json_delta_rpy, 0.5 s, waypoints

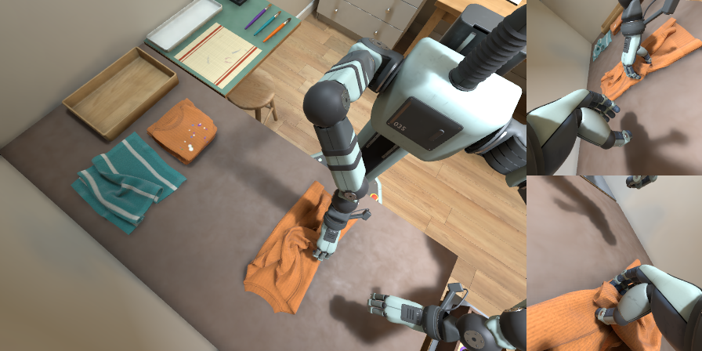R 480 7 796, 3 1 -100, 93 36 3, 43, tips 12 12 105, 17 67 106, 3 67 105, -10 67 103. L 534 189 904, 1 -1 -100, -36 93 -1, 35, tips 13 -15 104, 18 -63 105, 3 -63 105, -11 -64 102. Base. Camera 702 -131 1616, -33 -18 -93, -61 79 7

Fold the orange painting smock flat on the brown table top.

{"right": {"position": {"x": -0.5, "y": -0.7, "z": -1.8}, "rotation": {"roll": 0.0, "pitch": 0.1, "yaw": 0.0}, "grip": 0.14, "thumb": {"thumb_x": 1.6, "thumb_y": 24.2, "thumb_z": -5.2}, "index": {"index_x": 0.0, "index_y": -13.2, "index_z": -2.1}, "middle": {"middle_x": 0.0, "middle_y": -7.0, "middle_z": -1.3}, "ring": {"ring_x": 0.0, "ring_y": -6.7, "ring_z": 0.1}}, "left": {"position": {"x": 0.1, "y": -0.1, "z": -0.1}, "rotation": {"roll": 0.0, "pitch": 0.0, "yaw": 0.5}, "thumb": {"thumb_x": 0.3, "thumb_y": -0.3, "thumb_z": 0.0}, "index": {"index_x": -0.1, "index_y": 0.8, "index_z": 0.0}, "middle": {"middle_x": 0.1, "middle_y": 0.9, "middle_z": -0.1}, "ring": {"ring_x": 0.1, "ring_y": 0.8, "ring_z": 0.0}}, "base": {"forward": 0.0, "left": -0.1, "turn_left": 0.0}}
